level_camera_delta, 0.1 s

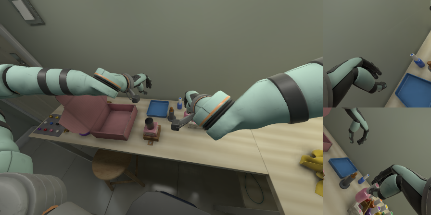R 74 312 263, -2 96 28, -2 -28 96, 10, tips 12 27 104, 18 49 106, 3 51 105. L -90 309 383, 16 94 30, -43 34 -83, 20, tips 13 -23 105, 18 -56 106, 3 -55 105. Base. Head 19 36. Camera 470, -6 75 66, 100 8 0

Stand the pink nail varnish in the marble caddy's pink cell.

R532495517498513499490t501505499i499496499m500499500 L500500500t500501499i500500500m500500500 B500500500 E500499
